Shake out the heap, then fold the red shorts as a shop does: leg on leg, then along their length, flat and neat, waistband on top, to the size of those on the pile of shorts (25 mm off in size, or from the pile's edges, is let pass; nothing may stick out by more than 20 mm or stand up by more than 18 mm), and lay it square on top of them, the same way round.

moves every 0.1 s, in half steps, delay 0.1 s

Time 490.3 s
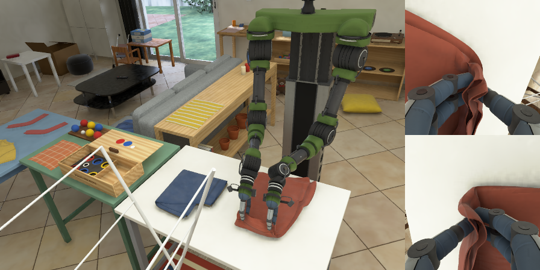C531 R521756490485591461533541585000t500495645i512510648m488511648e555702611 L548756475482588456466452419000t500507645i512492647m488493648e628706571

R473488466495502503500 L471488463496502500500
R472488464 L470486459494502501500
R471484463495502503500 L470486459495502503500
R471484461 L469484457495502503500
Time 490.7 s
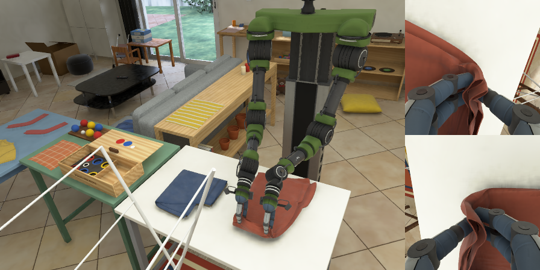C531 R517755485484590460534543584000t500495645i512510648m488511648e554700606 L543755469481587455466451420000t500507645i512492647m488493648e624703568

R471484463495500503500 L469486457495502503500
R472486464495500503500 L472486460
R477488469 L474488464496502502500
R479488474496502502500 L478488468496502502500
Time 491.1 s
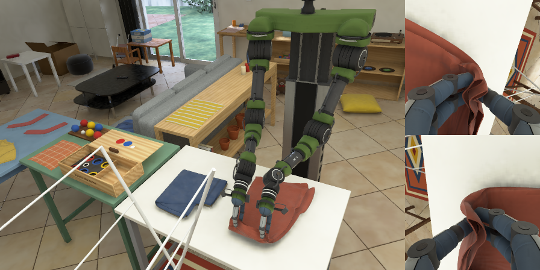C531 R512753478483589458533546582000t500495645i512510648m488511648e550693599 L538753462479586453466448422000t500507645i512492647m488493648e617696561

R485490483 L485490478
hold
hold
hold
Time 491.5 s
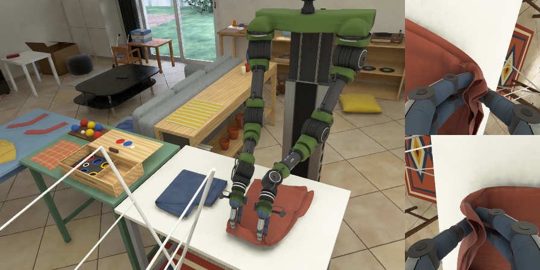C531 R510752476482589457534546582000t500495645i512510648m488511648e549690596 L536752459479585452465447422000t500507645i512492647m488493648e615693558

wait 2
Lt500472482i500523487m500526485
Lt500483489i500513492m500515491
Lt500506498i500493498m500493497
Lt500523501i500479500m500479499
Lt500526502i500476501m500476500
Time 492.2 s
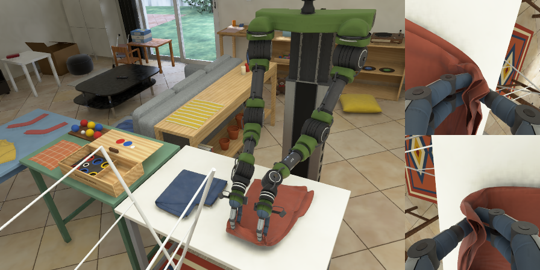C531 R510752476482589457534547582000t500495645i512510648m488511648e549690596 L536752459479585452465447422012t500514644i512485645m488486646e615693558

Lt500521502i500481501m500480501
L502498504t500508500i500492500m500491500
Lt500501500i500498500m500498500
L505496502i500501500
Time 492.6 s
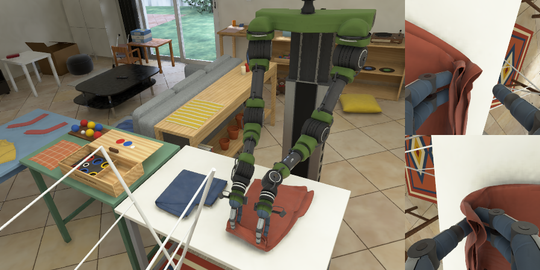C531 R510752476482589457534547582000t500495645i512510648m488511648e549690596 L536752459479585452465447422048t500533645i512468647m488468647e615693558

L518486492
L534476482
L548466475
L556460478
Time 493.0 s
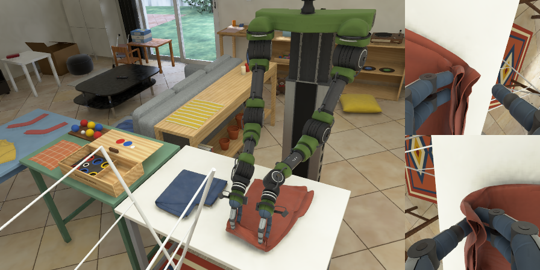C531 R510752476482589457534547582000t500495645i512510648m488511648e549690596 L538750457479585452465447422046t500532645i512469647m488469647e616694558

L562452486504496498500
L564442499505494497500
L569434516507492497500
L572430535509490496500
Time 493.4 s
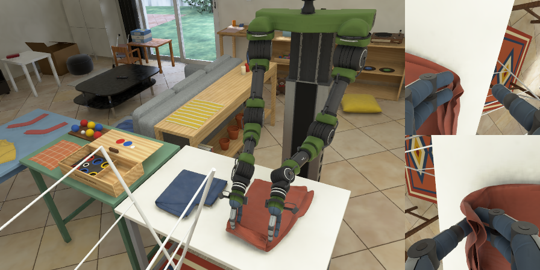C531 R510752476482589457534547582000t500495645i512510648m488511648e549690596 L548743455480586453467449421046t500532645i512469647m488469647e622698559

L576434553511490495500
L576442564512490497500
L577460570514490496500
L577478570514492496500
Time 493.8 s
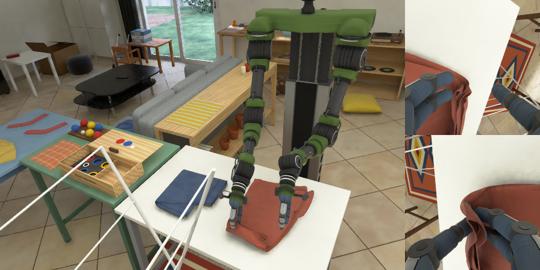C531 R510752476482589457534547582000t500495645i512510648m488511648e549690596 L561733463485589457470455416046t500532645i512469647m488469647e631705567

L575490571514492496500
L576496573515494495500
L575498575515494495500
L577498579515494495500
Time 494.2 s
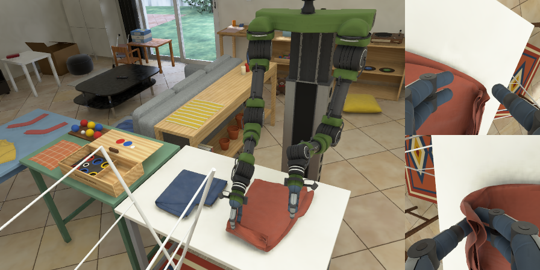C531 R510752476482589457534547582000t500495645i512510648m488511648e549690596 L573732474488592464473462412046t500532645i512469647m488469647e638710574

L577500581515494495500
L579500584515494495500
L578502587515494495500
L575502591515494495500
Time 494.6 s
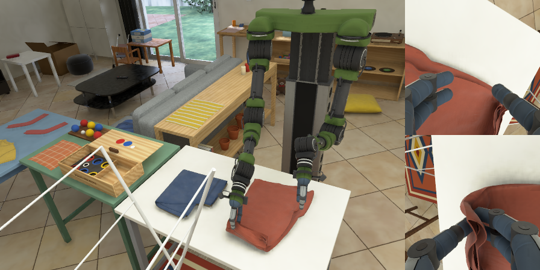C531 R510752476482589457534547582000t500495645i512510648m488511648e549690596 L585732487491595471475469408046t500532645i512469647m488469647e646714583

L574504591514494496500
L573504594514494496500
L571506595514496498500
L567506597516496497500
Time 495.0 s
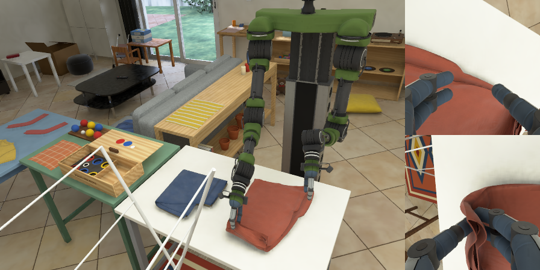C531 R510752476482589457534547582000t500495645i512510648m488511648e549690595 L596733501494597477477476406046t500532645i512469647m488469647e654716593

L565506596515496495500
L562506595514494496500
L557508595512494497500
L555508594512496497500
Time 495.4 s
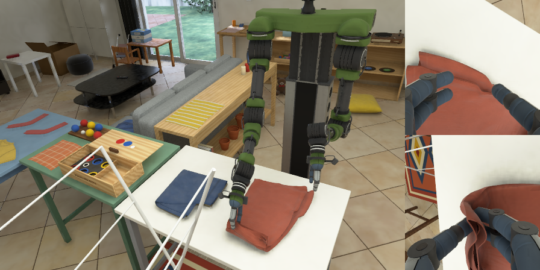C531 R511752476482589457534547582000t500495645i512510648m488511648e549690595 L605734514496599484479483404046t500532645i512469647m488469647e660717600

L551510591512496497500
L550510587512496497500
L545510583512496497500
L539510574
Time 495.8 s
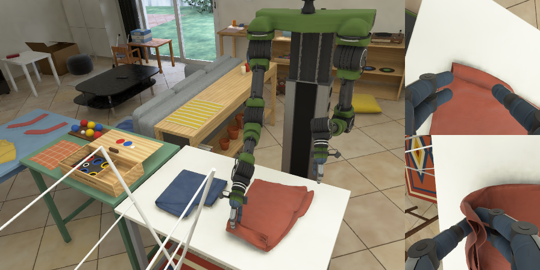C531 R511752476482589457534547582000t500495645i512510648m488511648e549690595 L613736527497599489481489402046t500532645i512469647m488469647e668716610

L525506554505498497500
hold
L507500514
L503500505502500499500
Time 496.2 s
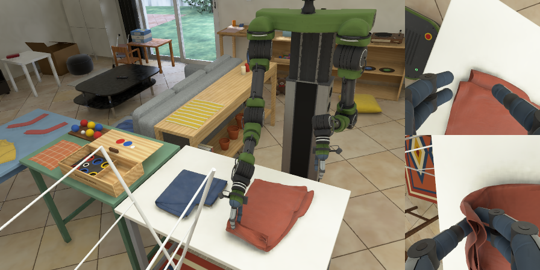C531 R511752476482589457534547582000t500495645i512510648m488511648e549689595 L617737535499600492482492402046t500532645i512469647m488469647e675714617

hold
hold
hold
hold
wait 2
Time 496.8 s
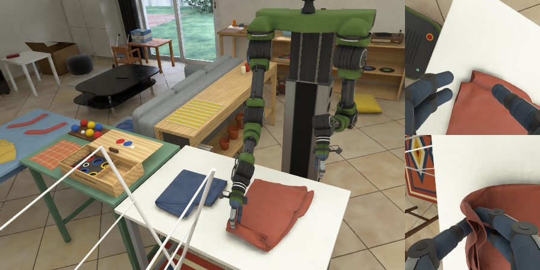C531 R511752476482589457534547582000t500495645i512510648m488511648e549690595 L617737536499600493482493402046t500532645i512469647m488469647e675714617

L485506500t500496500i500504500m500504500
L471514498503500501500t500495500i500505500m500505500
L457522498504502500500t500495500i500505500m500505500
L450528497t500495500i500505500m500505500
L446536497504502500500t500496499i500503499m500503499
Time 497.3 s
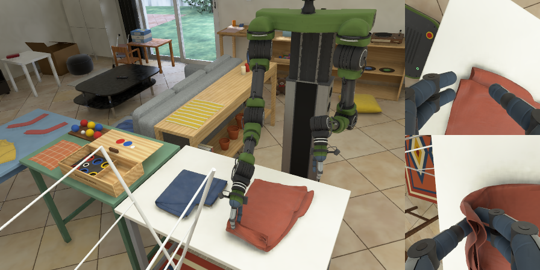C531 R511752476482589457534547582000t500495645i512510648m488511648e549690595 L614739535499600494481494402038t500528645i512473647m488473647e674715615

L446542497504502500500t500487496i500510497m500510497
L446546497506502499500t500496499i500503499m500503499
L449550495506502499500t500490497i500508498m500508498
L454552495506502499500t500506502i500497502m500497502
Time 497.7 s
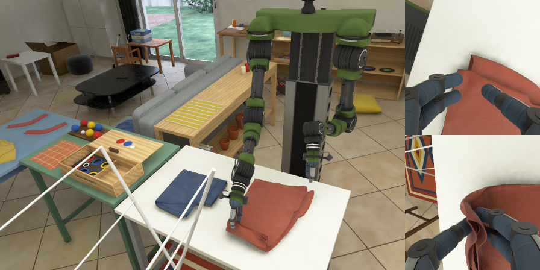C531 R510752476482589457534547582000t500495645i512510648m488511648e549690595 L606745535499600497480496402021t500518643i512481645m488480645e670716610

L459554497506502499500i500496502
L466554498
L471554498
L477552498
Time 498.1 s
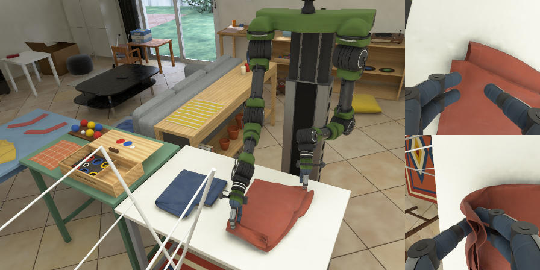C531 R510752476482589457534547582000t500495645i512510648m488511648e549690595 L598754534500600500479500402029t500524645i512478647m488478647e666716606

L482546500
L489532501
L494518501
hold
